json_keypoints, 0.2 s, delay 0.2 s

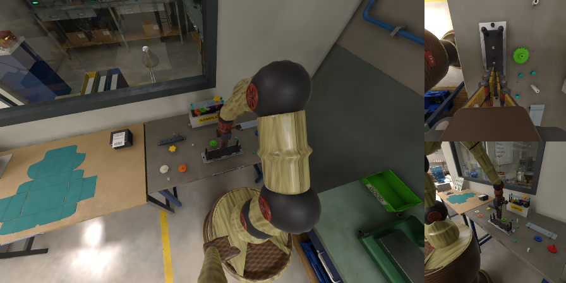R 470 -40 108, -1 0 -100, 100 -3 -1, 4. Base. Camera 44 169 891, 51 -17 -84, -31 -95 0
{"arm": {"points": [470.6, -40.5, 228.5, 457.8, -39.7, 108.5, 482.2, -40.5, 108.4]}, "base": [0.0, 0.0, 0.000]}

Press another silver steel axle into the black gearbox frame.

{"arm": {"points": [470.3, -39.9, 225.9, 459.8, -39.3, 106.0, 479.8, -40.0, 105.9]}, "base": [0.2, 0.1, 0.000]}
